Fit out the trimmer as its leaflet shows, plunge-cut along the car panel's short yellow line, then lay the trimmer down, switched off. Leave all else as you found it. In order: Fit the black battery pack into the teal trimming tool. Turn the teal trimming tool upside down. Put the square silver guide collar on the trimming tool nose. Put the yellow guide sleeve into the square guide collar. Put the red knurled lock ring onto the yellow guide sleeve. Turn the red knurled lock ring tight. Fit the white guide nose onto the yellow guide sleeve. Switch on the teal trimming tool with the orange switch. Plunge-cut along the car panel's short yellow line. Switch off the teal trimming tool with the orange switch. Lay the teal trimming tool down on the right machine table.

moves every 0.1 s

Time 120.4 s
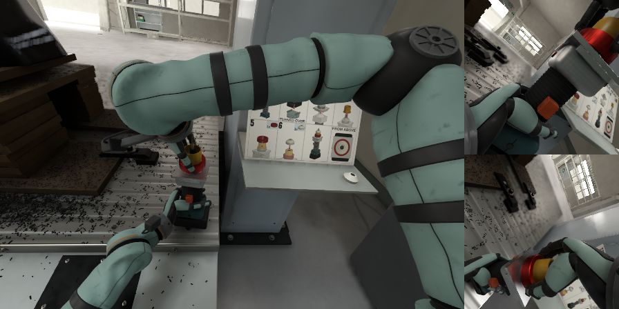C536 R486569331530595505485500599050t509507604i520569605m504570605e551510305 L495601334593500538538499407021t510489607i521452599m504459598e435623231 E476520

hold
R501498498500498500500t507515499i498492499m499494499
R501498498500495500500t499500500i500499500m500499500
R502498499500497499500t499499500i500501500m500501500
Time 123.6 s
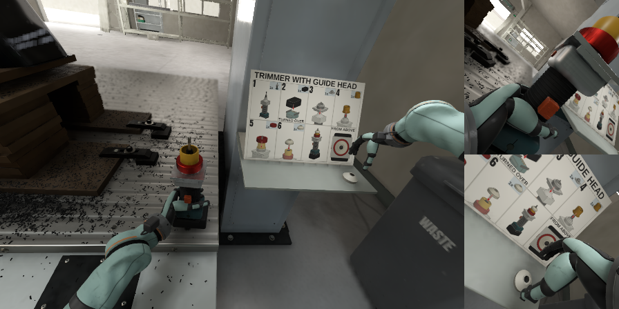C536 R611579364501600499509501600067t512500605i518579605m503579605e628539269 L493601334592500540540499408021t510489607i521452599m504459598e435623230 E476520

R520506504501502501500
R509501501
R501499499
hold
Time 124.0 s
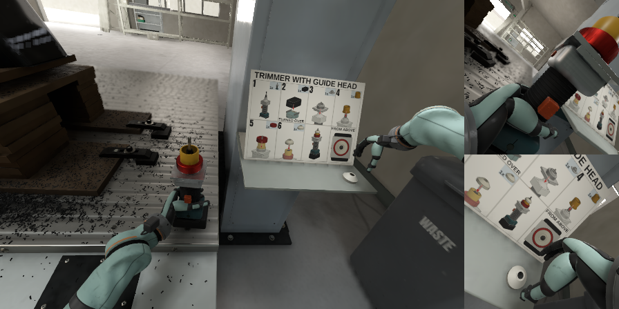C536 R615580365500600500510500599067t512500605i518579605m503579605e628539269 L494601334592500540540499408021t510489607i521452599m504459598e435624230 E476520

hold
hold
hold
R499502498t500502500i500499500
R499509498t500507501i500496501m500497500
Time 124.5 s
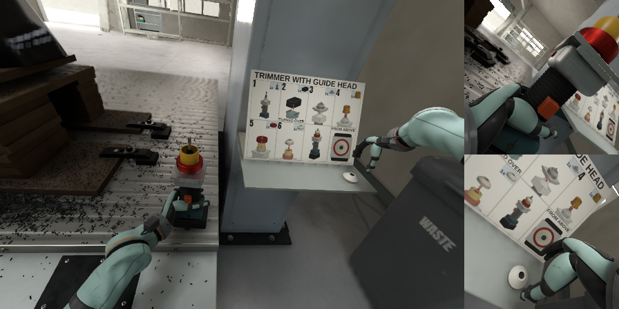C536 R615582365500600500510500599065t512501605i518578605m503579605e628539269 L494601334592500540540499408021t510489607i521452599m504459598e435623230 E476520

R499517499t500502500i500498500m500498500
R499523499t500504500i500497500
R499524498t501514500i500492500m500496500
R499520498t500501500i500499500m500498500
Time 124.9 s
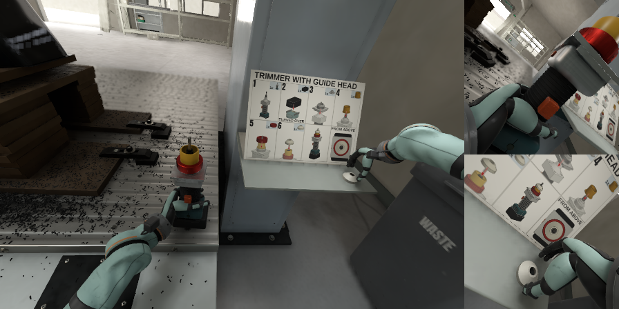C536 R615592365500600500510500599052t513509605i518572606m503576605e628538269 L494601334592500540540499408021t510489607i521452599m504459598e435623230 E476520

R499515498t500508500i500495500m500495500
R499510498t500493499i500503499m501500500
R500506498m500501500
R499502498m500501500
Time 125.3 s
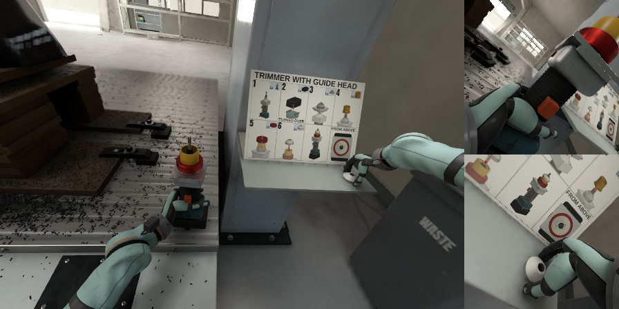C536 R615597365500600500510500599056t513506604i518574605m504575605e628538270 L494601334592500540540499408021t510489607i521452599m504459598e435623230 E476520

R499500499t500497500
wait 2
Rm500501500
Rt500503500i500496500m500497500
Rt500505500i500494500m500495500
